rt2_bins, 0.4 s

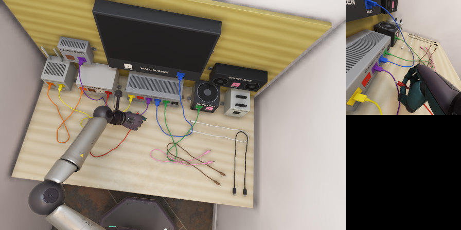R 647 75 76, 36 -1 -93, -14 -99 -5, 0, tips 18 37 105, 19 56 107, 6 45 62, -10 43 56, -22 42 51. Base. Camera 311 -27 1158, 33 -6 -94, 11 -99 11

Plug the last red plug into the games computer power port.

0 161 129 114 127 128 142 255 128 125 130 127 131 130 128 128 128 128 128 128 128 128 128 128 128 128
